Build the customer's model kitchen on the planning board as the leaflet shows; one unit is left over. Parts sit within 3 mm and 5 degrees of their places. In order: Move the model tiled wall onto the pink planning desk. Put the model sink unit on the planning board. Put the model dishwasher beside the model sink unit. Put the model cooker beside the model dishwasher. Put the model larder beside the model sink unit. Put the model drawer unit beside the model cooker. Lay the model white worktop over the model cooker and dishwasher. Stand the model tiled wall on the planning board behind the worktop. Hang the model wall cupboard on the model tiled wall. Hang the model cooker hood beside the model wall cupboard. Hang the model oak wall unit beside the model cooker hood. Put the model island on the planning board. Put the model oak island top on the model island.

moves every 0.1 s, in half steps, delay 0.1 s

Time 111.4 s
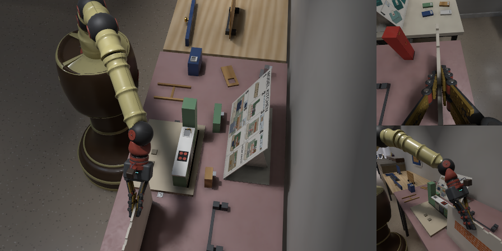C552 R446822410489578438401500517007e415732544

R508420517
R524410531500498500500
R539412549
R551418564502500500500
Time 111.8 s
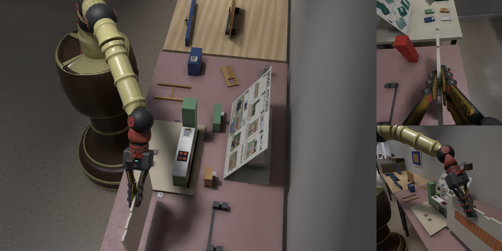C552 R449807413490578438401500517007e415724549

R556432571
R558446575502500500500
R561458577502500500500
R564468582504500499500
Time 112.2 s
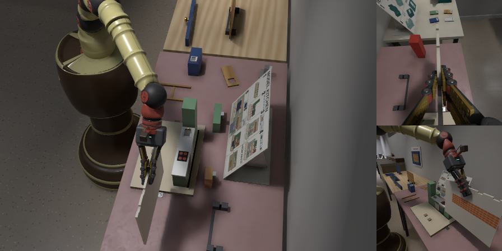C552 R461793427490578439401500516007e418715559

R566478588
R571486593504500499500
R575492595
R575496595
